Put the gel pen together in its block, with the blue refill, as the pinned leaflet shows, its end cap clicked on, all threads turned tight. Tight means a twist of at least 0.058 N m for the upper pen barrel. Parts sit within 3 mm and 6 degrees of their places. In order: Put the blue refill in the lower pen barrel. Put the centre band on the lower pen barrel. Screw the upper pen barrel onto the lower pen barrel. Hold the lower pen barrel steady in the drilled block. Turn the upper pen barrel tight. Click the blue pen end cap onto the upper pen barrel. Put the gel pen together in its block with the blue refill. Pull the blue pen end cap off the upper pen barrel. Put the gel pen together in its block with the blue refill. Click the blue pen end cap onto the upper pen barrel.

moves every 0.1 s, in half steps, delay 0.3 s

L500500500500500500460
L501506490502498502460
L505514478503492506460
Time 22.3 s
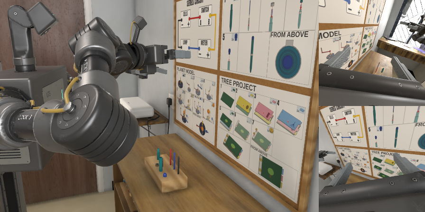C514 R509513455569507572573487432110e474531349 L495539568561507421421497439110e406577625

L509526459506486513460
L511538441510482519460
L513546429511478524465
L515550425511476526500
L515552425511474526500e569466492
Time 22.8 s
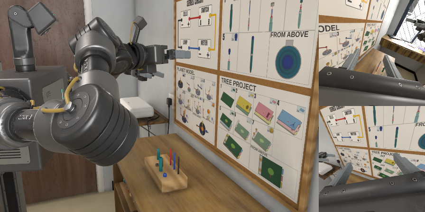C514 R509513455569507572573487432110e474531349 L496543562565514426426494434056e406577625

L513550427513474526500e601470480
L510546433511478522500
L509538445510482519500e599456466
L508532451510484517500e584434472
L505524456508488513500e557410483
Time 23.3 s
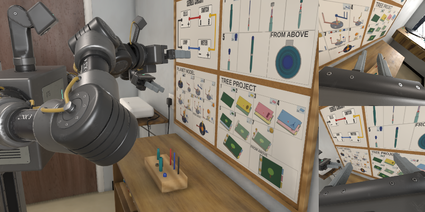C514 R509513455569507572573487432110e474531349 L500557542574537444445487418029e422569623

L504518470507490509500e520392502
Re500502500 L502514480505492509500e499392506
L500514486503494508500e496398500
L500514484501494508500e503406488
L502514482503494508500e512418481
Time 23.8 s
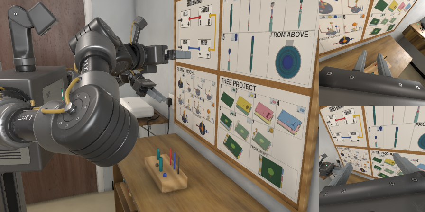C514 R509513455569507572573487432110e474531349 L503564531575550457457487411029e440550618

L502514482503494506500e519432474
L502516480503492506500e528438465
L505528460506488515500e566420422
L508542438511480522500e605404370
L511548427513476524500e605402334
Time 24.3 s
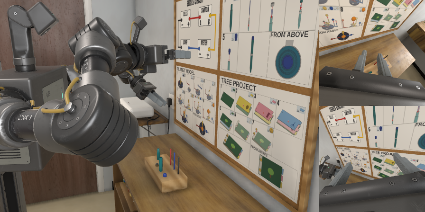C514 R509513455569507572573487432110e474531349 L503568526574555463464486408029e443527614

L512548423513474526500e585410321
L507548426513474526500e560426324
L505548430513476526500e542446328
L504546432513476524500e533476351
L506542434511478522500e528500370
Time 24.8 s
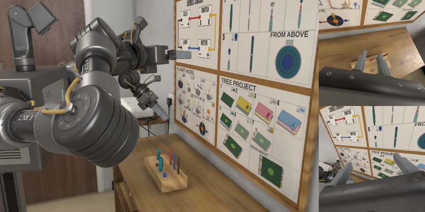C514 R509513454569507572573488432110e474531349 L506579509567572482485490402029e465504581

L505536446508482519500
L503522462506488513500
L500510482503494506500
hold
hold
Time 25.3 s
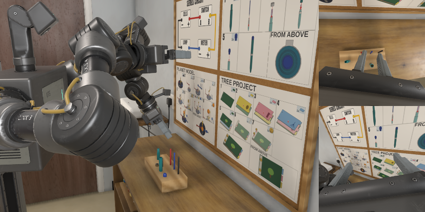C514 R509513454569507572573488432110e474531349 L507590493553585502506499400029e474498544

L500500500
L500502500500500500492
L506514501
L512528501
L520544502
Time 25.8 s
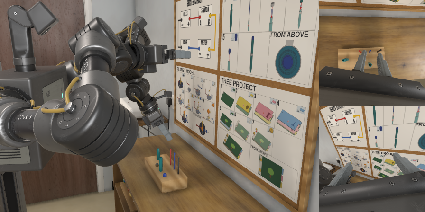C514 R509513455569507572573487433110e474531349 L507591491551586504507500400029e474499539

L526558501
L522556501
L512546499
L504536500
L500530500
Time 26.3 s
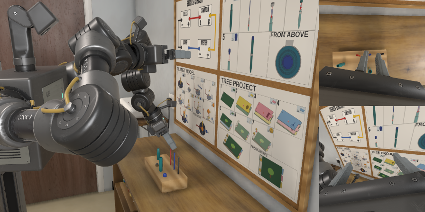C514 R509513455569507572573487432110e474531349 L512602492551586504507500400021e478507539

L500518500
hold
hold
L498498500500500500480
hold
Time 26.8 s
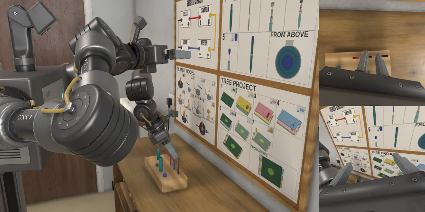C514 R509513455569507572573487432110e474531349 L513610492551586504507500400021e481515538

L500500500
hold
hold
hold
hold
hold
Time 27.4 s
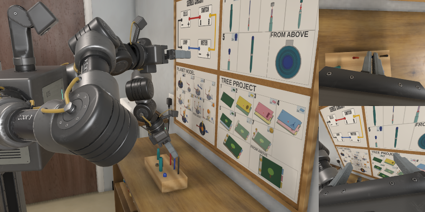C514 R509513455569507572573487432110e474531349 L513609491551586504507500400005e481515538

L500484500
L500466500e488466502
L500452500
L500442500
L500426502
L495412505
L479412522500500498500e461432536
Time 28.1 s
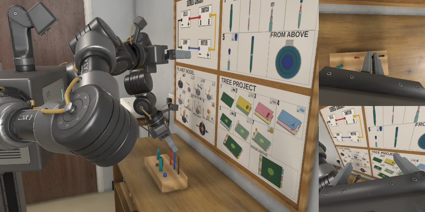C514 R509513455569507573573487432110e474531349 L513602491551586504507500400005e479509539

L461424541e447420540
L447456568e449434554
L441486583e461462570
L452508579
L468520565
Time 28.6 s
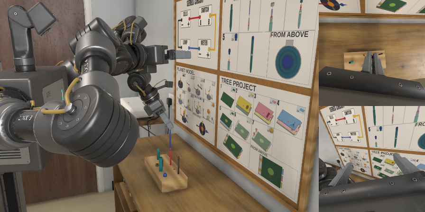C514 R509513455568507573573487433110e474531349 L508581498553585503507500400005e470492545

L481528540500500500500
L490530517
L498520504
hold
hold
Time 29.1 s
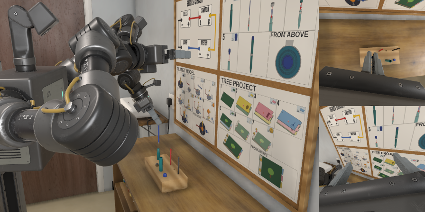C514 R509513455568507573573487433110e474531349 L498584514553585503507499400005e464489560

hold
L498508502
L498518500
L500520500
L500518500
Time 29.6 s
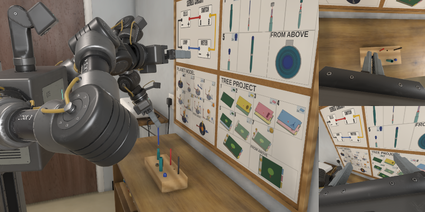C514 R509513455569507572573487432110e474531349 L498586514553585503507500400005e466491560

L500516500
L500512500
L500508500
hold
hold
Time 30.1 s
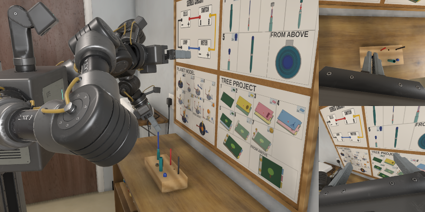C514 R509513455569507572573487432110e474531349 L498591514553585503507500400005e469495559

hold
L500516502
L500532500
L500546500e522530483
L500552500
L500550500
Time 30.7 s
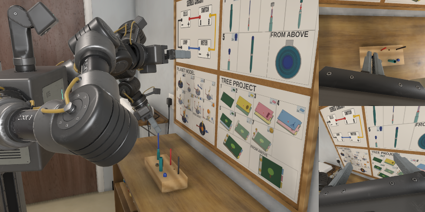C514 R509513455569507572573487432110e474531349 L498593514553585503507500400005e470496558

L498544500
L498532502
L500522500500500500520
L500510500
L500504500
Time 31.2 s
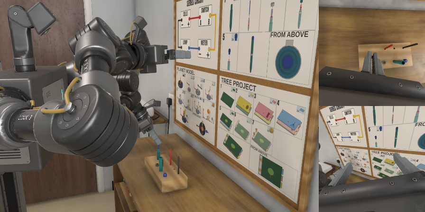C514 R509513455569507572573487432110e474531349 L498606514552585503507500400005e476506554

hold
hold
hold
L498484500
L494470497
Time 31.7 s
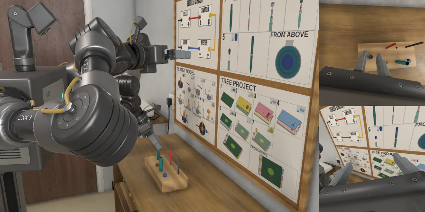C514 R509513455569507572573487432110e474531349 L498609514552585503507500400025e478509554

L493460479500500502500
L493464457499500506500
L495492439501500508500
L500524434501500510500e514512435
L502548450
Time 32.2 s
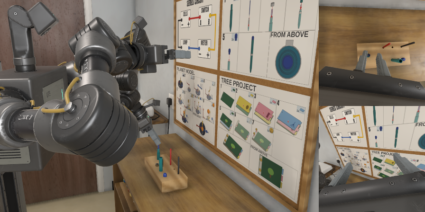C514 R509513455569507572573487433110e474531349 L497603511552586503507500400025e476504553

L501554474
L499548492
L498534500
L498518502
L500506500
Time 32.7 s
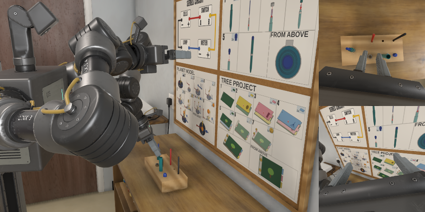C514 R509513454569507572573488432110e474531349 L497611499547588504507501400025e479509540

hold
hold
L500514502
L500528500
L500532500
